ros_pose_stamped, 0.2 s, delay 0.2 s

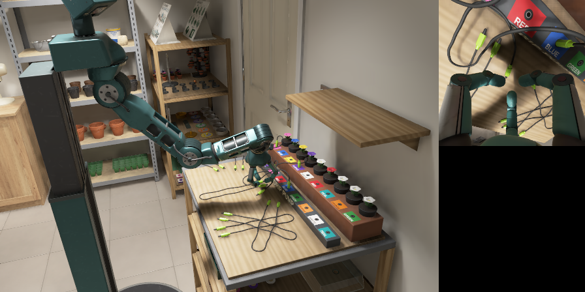R 573 -63 68, 9 -5 -99, 5 -100 6, 26, tips 0 -21 136, 19 11 137, -19 11 137. Base. Camera 115 -1185 808, 23 87 -43, 96 -28 -5
pose: {position: {x: 0.5731, y: -0.0626, z: 0.0683}, orientation: {x: 0.998, y: 0.026, z: 0.045, w: 0.027}}
gripper: {position: 0.0261}
thumb: {thumb_x: 0.0000, thumb_y: -0.0211, thumb_z: 0.1364}
index: {index_x: 0.0187, index_y: 0.0108, index_z: 0.1366}
middle: {middle_x: -0.0185, middle_y: 0.0107, middle_z: 0.1368}
base: {forward: 0.0000, left: 0.0000, turn_left: 0.000}

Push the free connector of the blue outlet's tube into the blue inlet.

pose: {position: {x: 0.5826, y: -0.0602, z: 0.0504}, orientation: {x: 0.994, y: 0.065, z: 0.086, w: 0.001}}
gripper: {position: 0.0263}
thumb: {thumb_x: 0.0000, thumb_y: -0.0217, thumb_z: 0.1364}
index: {index_x: 0.0183, index_y: 0.0110, index_z: 0.1364}
middle: {middle_x: -0.0182, middle_y: 0.0111, middle_z: 0.1369}
